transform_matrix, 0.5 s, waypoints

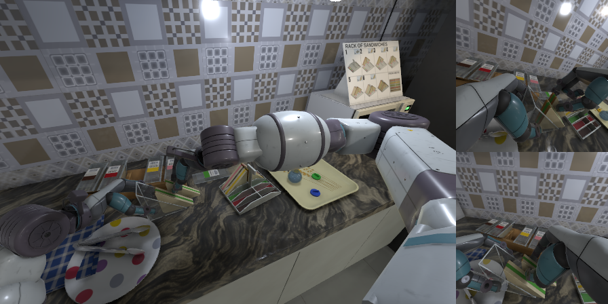R 617 -148 179, 14 43 -89, 95 -30 0, 5, tips 22 40 152, 24 78 154, 9 54 86. L 622 -66 149, -19 -75 -63, -97 22 2, 51, tips 22 -22 153, 30 -94 155, 6 -94 154. Base. Head -34 35. Camera 176 -50 595, 68 -46 -57, -56 -83 0
right matrix: 0.264 0.955 0.137 0.617 0.850 -0.298 0.434 -0.148 0.455 0.002 -0.890 0.179; gripper: 0.005; thumb: 0.022 0.040 0.152; index: 0.024 0.078 0.154; middle: 0.009 0.054 0.086
left matrix: -0.124 -0.974 -0.188 0.622 -0.616 0.225 -0.755 -0.066 0.778 0.022 -0.628 0.149; gripper: 0.051; thumb: 0.022 -0.022 0.153; index: 0.030 -0.094 0.155; middle: 0.006 -0.094 0.154
base: 0.000 0.000 0.000
head: -0.598 0.607

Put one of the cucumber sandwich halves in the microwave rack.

right matrix: 0.252 0.959 0.131 0.614 0.854 -0.284 0.435 -0.160 0.455 0.002 -0.891 0.204; gripper: 0.000; thumb: 0.022 0.045 0.151; index: 0.024 0.074 0.153; middle: 0.009 0.054 0.080
left matrix: -0.124 -0.974 -0.189 0.621 -0.615 0.225 -0.756 -0.066 0.779 0.022 -0.627 0.149; gripper: 0.037; thumb: 0.024 -0.060 0.143; index: 0.029 -0.068 0.148; middle: 0.006 -0.080 0.150
